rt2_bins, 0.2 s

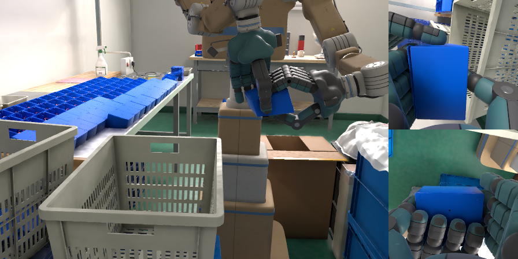R 622 51 1024, -13 19 -97, -97 -23 8, 93, tips 0 -67 180, 43 52 183, 14 52 183, -14 52 183, -43 52 183. L 620 93 997, -5 -94 -32, -16 33 -93, 53, tips 0 18 174, 43 -61 184, 14 -61 184, -14 -61 184, -43 -61 184. Camera 1630 8 1204, -96 -12 -27, -13 99 1

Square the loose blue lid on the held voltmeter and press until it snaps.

0 128 128 128 128 128 128 127 128 128 128 128 128 128 128 128 128 128 128 128 128 128 128 128 128 128 129 127 127 192 128 128 128 128 129 128 128 128 128 128 128 128 126 128 128
